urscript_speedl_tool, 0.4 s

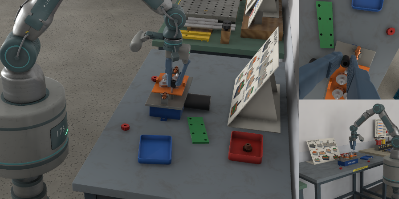R 93 784 1640, -1 100 -1, -97 0 23, 16. Base. Camera 941, 1 46 89, 100 -2 0

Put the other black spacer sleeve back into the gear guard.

speedl(in_tool([-0.089, 0.029, 0.013, 0.00, -0.01, 0.34]), a=5)
rq_move(254)
set_base([0.000, 0.000, 0.000])
